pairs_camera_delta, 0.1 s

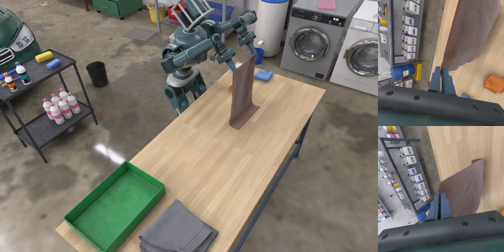R 268 -330 1642, 57 79 23, -57 18 80, 3. L 414 -472 1779, 55 80 23, -59 18 79, 5. Base. Camera 1350, -4 -72 -69

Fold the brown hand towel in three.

R: position x=-11 y=+7 z=+18 rotation rx=+1.4 ry=-1.9 rz=+1.9 grip=-3 | L: position x=-10 y=+8 z=+19 rotation rx=+2.0 ry=-1.6 rz=+1.5 grip=+2 | base forward=+0 left=+0 turn_left=+0.0
